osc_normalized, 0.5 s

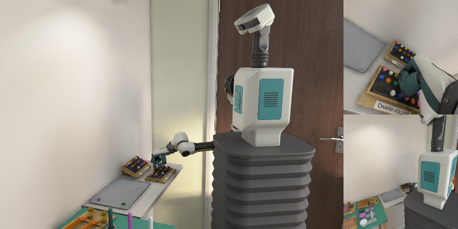R 390 -375 868, 21 -1 -98, 86 -47 19, 0, tips 21 44 80, 17 50 125, 6 44 75, -10 40 66, -22 39 59. Base. Camera 451 1014 1445, -11 -98 -19, -99 11 0

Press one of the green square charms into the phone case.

[-0.102, 0.043, -0.029, 0.000, 0.000, 0.000, 1.00, 0.000, 0.000, 0.000, 0.001, -0.013, -0.005, 0.000, 0.000, 0.000, 0.000, 0.000, 0.000, 0.000, 0.000, 0.000, 0.000, 0.000, 0.000]
